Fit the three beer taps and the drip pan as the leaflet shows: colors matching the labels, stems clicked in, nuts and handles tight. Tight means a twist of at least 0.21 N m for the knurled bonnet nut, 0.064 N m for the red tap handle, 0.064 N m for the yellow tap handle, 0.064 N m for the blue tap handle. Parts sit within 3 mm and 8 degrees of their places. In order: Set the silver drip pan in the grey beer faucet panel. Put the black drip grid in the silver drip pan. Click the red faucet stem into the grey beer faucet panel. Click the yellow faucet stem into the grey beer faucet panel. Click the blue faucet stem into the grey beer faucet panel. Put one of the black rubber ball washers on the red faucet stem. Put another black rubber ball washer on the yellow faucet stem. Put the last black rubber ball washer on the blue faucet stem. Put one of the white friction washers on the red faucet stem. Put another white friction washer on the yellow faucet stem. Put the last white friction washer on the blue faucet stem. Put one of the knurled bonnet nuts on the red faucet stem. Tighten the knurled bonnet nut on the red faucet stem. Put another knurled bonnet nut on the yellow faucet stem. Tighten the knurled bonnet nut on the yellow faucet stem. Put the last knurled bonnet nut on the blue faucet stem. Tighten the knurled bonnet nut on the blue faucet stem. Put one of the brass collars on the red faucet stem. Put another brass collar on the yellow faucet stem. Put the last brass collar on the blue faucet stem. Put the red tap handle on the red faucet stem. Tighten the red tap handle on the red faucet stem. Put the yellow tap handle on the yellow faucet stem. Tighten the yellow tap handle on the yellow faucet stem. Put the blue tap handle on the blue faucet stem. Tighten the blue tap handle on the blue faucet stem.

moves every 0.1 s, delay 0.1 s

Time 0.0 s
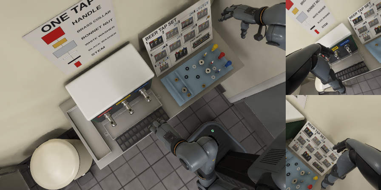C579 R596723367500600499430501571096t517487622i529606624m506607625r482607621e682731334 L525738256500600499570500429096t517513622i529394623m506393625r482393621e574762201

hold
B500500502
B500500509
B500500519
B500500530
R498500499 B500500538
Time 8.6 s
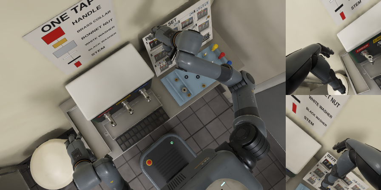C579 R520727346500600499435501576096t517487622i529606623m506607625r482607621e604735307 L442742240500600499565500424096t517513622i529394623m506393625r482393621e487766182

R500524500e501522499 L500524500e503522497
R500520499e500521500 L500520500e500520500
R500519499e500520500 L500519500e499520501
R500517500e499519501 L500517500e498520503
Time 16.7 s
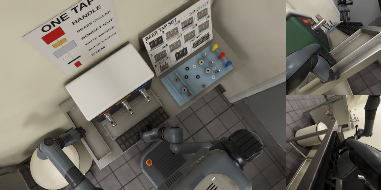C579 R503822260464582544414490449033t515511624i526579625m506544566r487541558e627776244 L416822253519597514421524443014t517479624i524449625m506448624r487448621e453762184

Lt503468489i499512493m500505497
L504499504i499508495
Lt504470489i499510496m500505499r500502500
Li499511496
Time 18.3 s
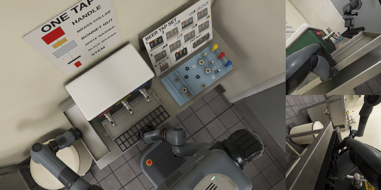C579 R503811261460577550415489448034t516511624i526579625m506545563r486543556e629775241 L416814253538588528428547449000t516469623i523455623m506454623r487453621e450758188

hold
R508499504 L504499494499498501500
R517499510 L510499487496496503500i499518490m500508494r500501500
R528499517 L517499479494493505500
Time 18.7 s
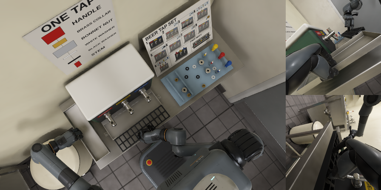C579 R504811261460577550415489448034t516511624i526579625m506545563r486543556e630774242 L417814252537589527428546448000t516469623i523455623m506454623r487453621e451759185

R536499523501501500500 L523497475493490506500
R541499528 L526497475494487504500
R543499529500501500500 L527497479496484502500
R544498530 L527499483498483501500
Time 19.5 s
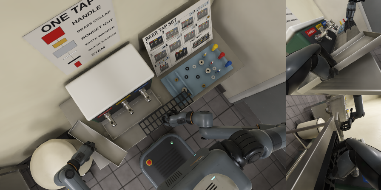C579 R538810283461577550414489450034t516511624i526579625m506545563r486543556e657743256 L437814236519595526454531417000t516469623i523455623m506454623r487452621e480775147

R544499530 L531499502501482500500
R543499529500501500500 L528499504501482500500
R543500529500502499500 L525499505501482499500
R541500528 L524499506500482499500
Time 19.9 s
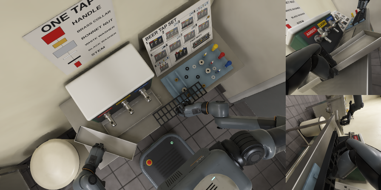C579 R557809296461577550414488450034t516511624i526579625m506545563r486543556e663723261 L450814236510595530478532408000t516470623i523456623m506455623r487453621e500776139

R537499526 L524499507500482500500
R528499520e501486498 L524498508501483500500e541494498
R519500513e503501490 L523498508501485500500e534492497
R510500506e503505490 L518499506500489500500t506469488r500501500e525493498
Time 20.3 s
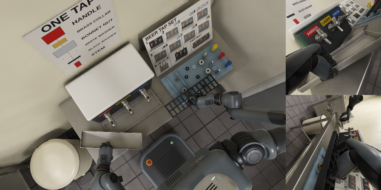C579 R573809306462578550413489451034t516511624i526579625m506545563r486543556e664711262 L460814239503595532504532405000t516470623i523456623m506455623r487453621e519775137

L512499504500492500500e517495499
R500500500 L506499502501496500500
hold
Rt506533493
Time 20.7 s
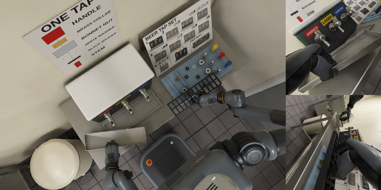C579 R575809308462578550413489452034t516511624i526579625m506545563r486543556e664712260 L465814241499595532516532407000t516470623i523456623m506455623r487453622e527773137

hold
Lt506470488m500510493r500500499
hold
hold
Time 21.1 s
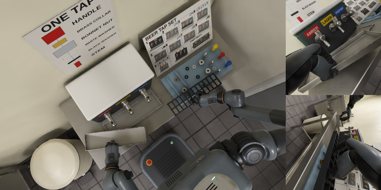C579 R575809308462578551413489452034t516511624i526579625m506545563r486543556e664712260 L465814241499595532516532407000t516470623i523456623m506455623r487452621e527773137

R500500499 L500500500
Re500500501 Lr500499501e500494500
R500500500e499499501 Le500489500
Re499499502 Lr500505498e499487500
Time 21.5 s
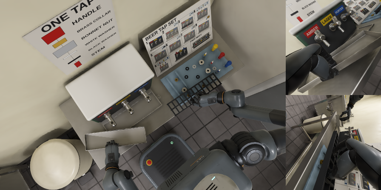C579 R575809308462578550413489452034t516511624i526579625m506545563r486543556e664712260 L465814241499595532515532407000t516470623i523456623m506455623r487452621e526772137

Re499498502 Le499486500
Re498497502 Le499484500
Re498497502 Lr500502499e498482500
Re497497501 L500500500500500501500e497481501
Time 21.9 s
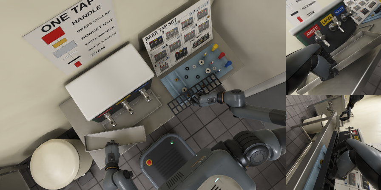C579 R575809308462578551413489452034t516511624i526579625m506545563r486543556e664712261 L465814241499595532516532407000t516470623i523456623m506455622r488454620e526766137

Re497496501 Le497481501
Re496496501 Li499519489r500501500e497481501
Re496496501 Le496481501
Re496496501 Le495481501
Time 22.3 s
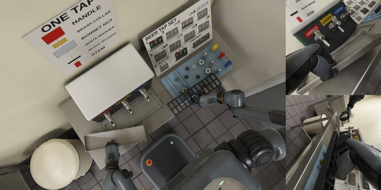C579 R575809308462578551413489452034t516511624i526579625m506545563r486543556e662710261 L465814241498595532515532406000t516470623i523456623m506455622r487454621e525758138

Re495496501 Le495481501
Re495495501 Le495482501
Re496496501 L501498500e496485501
Re496496500 Le496487501
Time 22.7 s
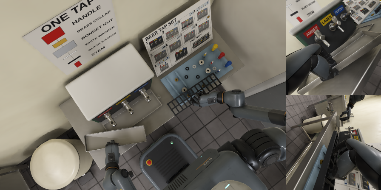C579 R575809308462577551413489452034t516511624i526579625m506545563r486543556e660709261 L465814241498595532515532407000t516470623i523456623m506455622r487454621e522750139

Re497497500 Le497489501
Re498497500 L500498499m500511493r500500499e497492500
Le498495500
R500498500
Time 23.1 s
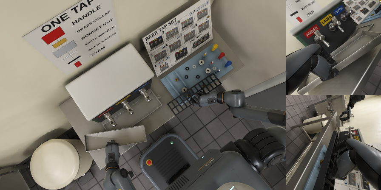C579 R575810308462578551413489452034t516511624i526579625m506545563r486543556e659707261 L465814241498595532515532406000t516470623i523456623m506455622r487454621e521745139

hold
hold
Li498520488m500511492r500499501
R500499499 Le488497492
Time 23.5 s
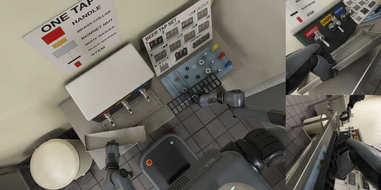C579 R575809308462578551413489452034t516511624i526579625m506545563r486543556e658707262 L465814241498595532515532406000t516470623i523456623m506455622r487453620e521745139

Lt505471489i499519489m500510493r500504498e473493482
Le465491479
Lr500502499e465490482
Le468490486
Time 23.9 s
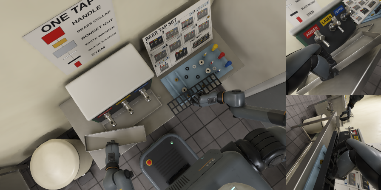C579 R575809308462578551413489452034t516511624i526579625m506545563r486543556e658707262 L465814241498595532515532406000t516470623i523455623m506455622r488454620e512742133

L501499499e472491489
Le475492492
Le478493494
Le481494496
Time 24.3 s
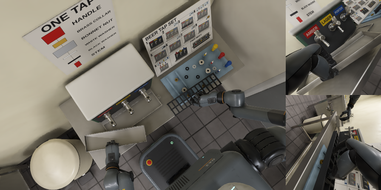C579 R575809308462578551413489452034t516511624i526579625m506545563r486543556e658707262 L465814241498595532515532406000t516470623i523456623m506455622r487454620e499739129

Li498520488m500511492r500500501e484494498
L501499500e486495499
Le488496499
Li498519489m500510493r500504497
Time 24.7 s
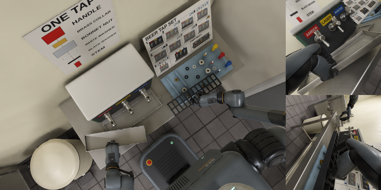C579 R575809308462578551413489452034t516511624i526579625m506545563r486543556e658707262 L465814241497595532515532406000t516470623i523456623m506455622r487453622e492736128

L500499499501500499500e492497500
Li498520488m500511492r500501499e490497500
hold
Lr500499501
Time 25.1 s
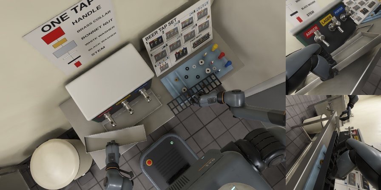C579 R575809308462578551413489452034t516511624i526579625m506545563r486543556e658707261 L465814241498595532515532407000t516470623i523455623m506455622r488454620e488735128

Le495498501
hold
Lm500510493r500503498
hold
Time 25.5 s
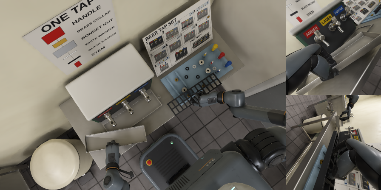C579 R575809308462578551413489452034t516511624i526579625m506545563r486543556e658707261 L465814241498595532516532407000t516470623i523456623m506455622r487453621e486734128

L504499503500499500500r500501499
L509499508500496500500e508506504
L516499515501492500500e518512508
L523499521501488500500e530517512
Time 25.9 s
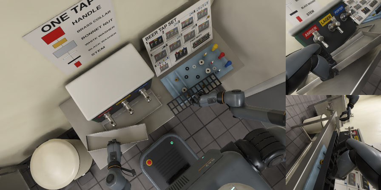C579 R575809308462578551413489452034t516511624i526579625m506545563r486543556e658707262 L468814243497595532520532407000t516470623i523456623m506455622r487454620e488736129

L527499526501485500500e542521518
L528499528500483500500t504471489m500511492r500500501e552522524
L526499527500483500500e556518528
L523499525500484500500e550512529
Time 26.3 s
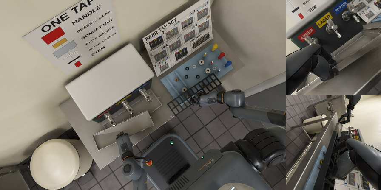C579 R575809308462578551413489452034t516511624i526579625m506545563r486543556e658707261 L479815254490595531541532414000t516470623i523456623m506455622r487453621e504744136

L521499523500488500500t505472490m500510493r500503498e531508527
L519499523499494499500e505508521
L517500524498497498500t505471489m500511492r500500499e486509520
L516500525497498498500e479509522
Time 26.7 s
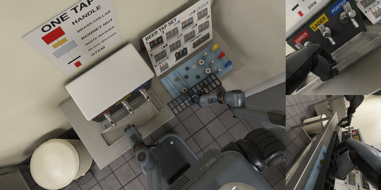C579 R575809308462578551413489452034t516511624i526579625m506545563r486543556e658707262 L488815264486595527553530421000t516470623i523456623m506455622r488455620e518749147

L514500522497499498500e480508521
L511500518498499499500e482506518
L507499511e488503512
L502498504500500500500t504471489i498521487
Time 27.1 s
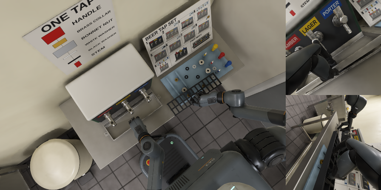C579 R575809308462578551413489452034t516511624i526579625m506545563r486543556e658707261 L493816273488597523556526421000t516470623i523456623m506455622r487453620e509752156

hold
hold
L500499500500500500500
L498502502
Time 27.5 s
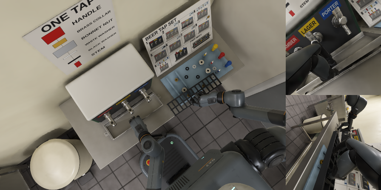C579 R575809308462578551413489452034t516511624i526579625m506545563r486543556e658707262 L493816274488597523556526421000t516470623i523456623m506455622r487453620e508752157

L496503503499500500500
L495504503e493501505
L495504502e489501505
L497505501500500500500e489501504
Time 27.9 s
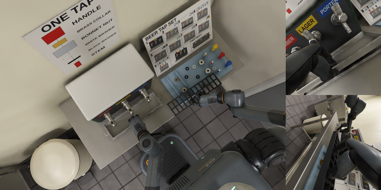C579 R575809308462578551413489452034t516511624i526579625m506545563r486543556e658707261 L492818275488597521556524421000t516470623i523456623m506455622r487453620e507752159

L498505500e491501504
L499504501500500500500e494500503
L499502502500500500500
L499502502499500499500
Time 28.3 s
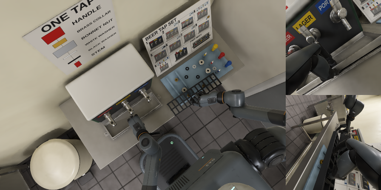C579 R575809308462578551413489452034t516511624i526579625m506545563r486543556e658707262 L491820276488597521556524421000t516470623i523456623m506455622r487453620e503753161

L499501501497500497500
L500502500494500496500
L500503499493500495500
L501503498494500495500m500512491r500500501
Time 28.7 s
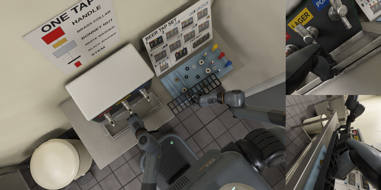C579 R575809308462578551413489452034t516511624i526579625m506545563r486543556e658707262 L491821276493599515557516420000t516470623i523456623m506455622r487453620e502753163

L501503498495500497500t505472490i498520488m500511492r500503499
hold
hold
L500501499499500500500t503479493i499516491m500509494r500499500
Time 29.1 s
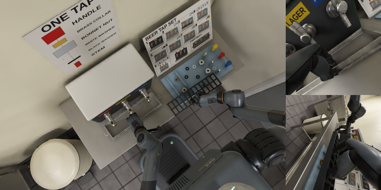C579 R575809308462578551413489452034t516511624i526579625m506545563r486543556e658707262 L491822275497600509558509419000t516470623i523456622m506456622r488455620e502753165

Lt501493498i500506497m500503498r500499500
L501501499500500500500t500501500i500499500m500499500
Lt500501500i500499500m500499500r500499500
Lt500502500i500498500m500498500r500498500
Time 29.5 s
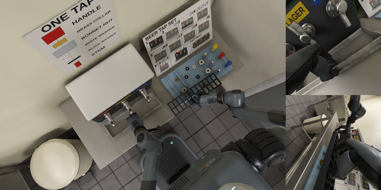C579 R575809308462578551413489452034t516511624i526579625m506545563r486543556e658707262 L491822275498600508558508419000t516471623i523454623m506454622r487453620e502753165

Lt500502500i500498500r500497500
Lt500505500i501490502m500492501r499492500
Lt501509500i502482501m500488501r499485501
L499500500i501485501m500487501
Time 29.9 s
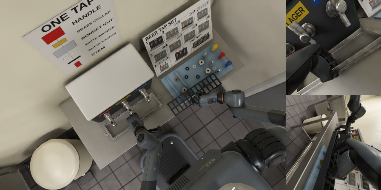C579 R575809308462578551413489452034t516511624i526579625m506545563r486543556e658707262 L491822275498600508558508419010t516474623i524448624m506449623r487448620e502753165

Lt501502500i501490500m500488501r499491500
Lt500496500m500487501r499494500
Lt500494500m500489501
Lt500494500i500499500m500492501
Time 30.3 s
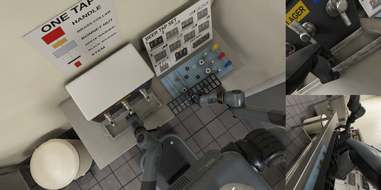C579 R575809308462578551413489452034t516511624i526579625m506545563r486543556e658707262 L491822275498600508558508419027t517477623i525435624m506433624r486435621e502753165

Li500499500m500496501
L501499502m500499501
Lt500495499i500502500m500499500r500503500
Lt501493498i500503499m500502499
hold
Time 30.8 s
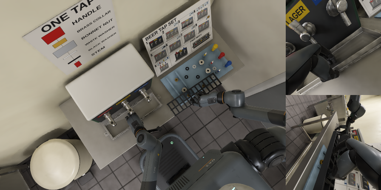C579 R575809308462578551413489452034t516511624i526579625m506545563r486543556e658707262 L491822275498600509558508419024t517472623i525435624m506429625r486435621e502753165

Lt501495499e507501501
L500499503t500496499i500501500m500501500r500497500e517501502
L500498503t500495499i500501500r500501500e520501501
L500496502503501503500t501494499i500502500m500501500e515500498
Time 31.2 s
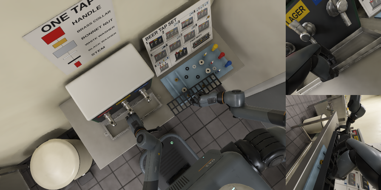C579 R575809308462578551413489452034t516511624i526579625m506545563r486543556e658707262 L491822275498600508558508419019t517470622i525438623m506431624r486435621e506753165

L501492502506500505500t501493499i500502500e509499493
L501487501508500506500t501493499i500503500m500501500e506498490
L502484498510500508500t499506501i500495501m500502501r500497500
L507485486509501507500t499508501
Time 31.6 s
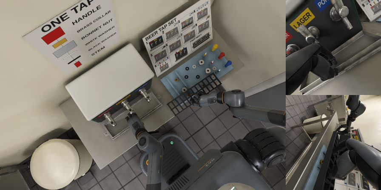C579 R575809308462578551413489452034t516511624i526579625m506545563r486543556e658707262 L491819275492598517558519421014t517466622i525440624m506433624r486437621e510753162

L511488471506501505500m500501501r500497500
L508490457503501503500t500503500
L500489450502503501500
L485487451503507501500t500499500e482477449
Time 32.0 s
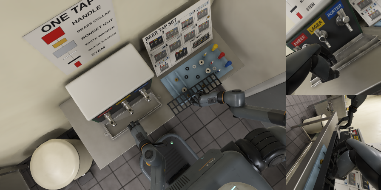C579 R576809308462578551413489452034t516511624i526579625m506545563r486543556e659707261 L494813261486596525555529421023t517473623i525434624m506434625r486434621e514749148

R498499499 L471485456504511502500
R492500496 L464484460505512502500
R484500491 L462482462505512501500
R473500485 L463482464505512501500
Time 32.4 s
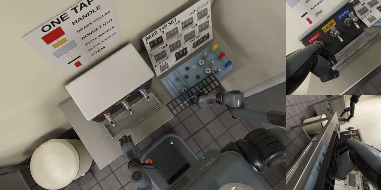C579 R573809307462578551413489452034t516511624i526579625m506545563r486543556e658708261 L482806243488593534541535416022t517473623i525434624m506434625r486434621e504738127

R464500479 L463483463504512502500e544487486
R459500475 L463484459503512502500e540492493
R457500474 L462482460505511502500e517491493
R455500475 L461483462505511502500e497491492
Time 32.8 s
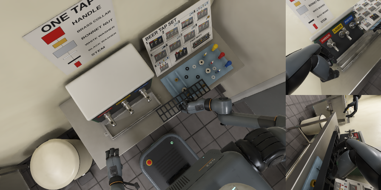C579 R557810298462578551413489452034t516511624i526579625m506545563r486543556e655715259 L466798227493591541524541412022t517473623i525434624m506434625r486434621e514731119

R453500474t504533493 L460484462505512502500e487492492
R454500473 L461484462504512501500e481493492
R455499474 L462483463504511501500
R455500476 L464483465504511502500
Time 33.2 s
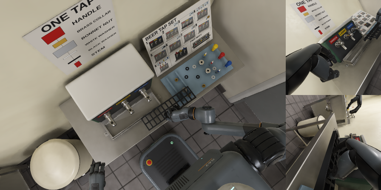C579 R537810287463578551413490452034t515511624i526579625m506545563r486543556e648727255 L449790211499588548507548413022t517473623i525434624m506434625r486434621e510727116

R454501479 L468485469504510502500
R453501484500500501500 L475489476503507501500
R455501488501500501500 L483492484502505500500
R457500492503500502500 L491496492
